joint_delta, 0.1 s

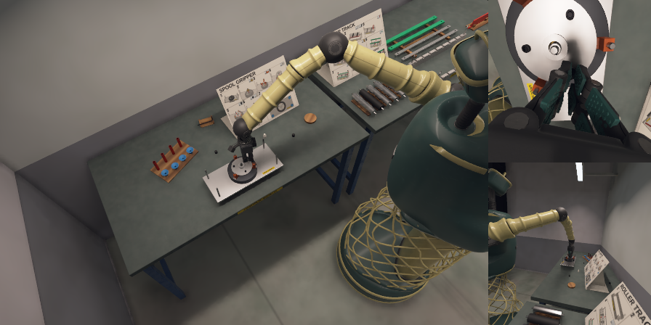R joints 115 -6 41 75 -44 -54 15, 808 170 960, 1 -1 -100, 63 -78 1, 8. Torso joints 707. Base. Camera 266 916 2289, 34 -44 -83, -88 -47 -11

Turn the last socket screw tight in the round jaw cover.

R522469457499569521727492 B500500500
